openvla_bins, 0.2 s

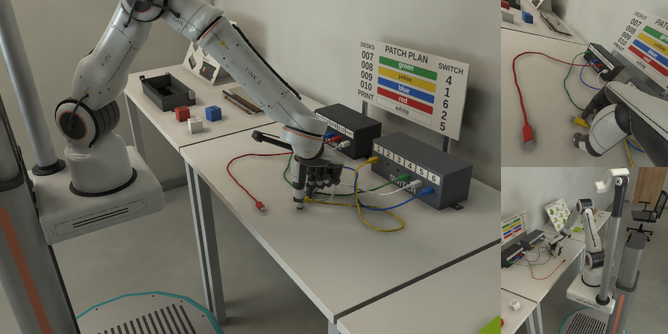R 142 76 1212, -5 85 52, 47 -44 76, 23, tips 21 36 176, 21 97 178, 9 62 105, -14 57 94, -30 56 84. Base. Camera 663, -7 -88 -47

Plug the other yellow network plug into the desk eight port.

129 127 129 128 128 128 39 128 130 128 128 125 127 128 128 128 128 128 128 128 128 128 128 128 128
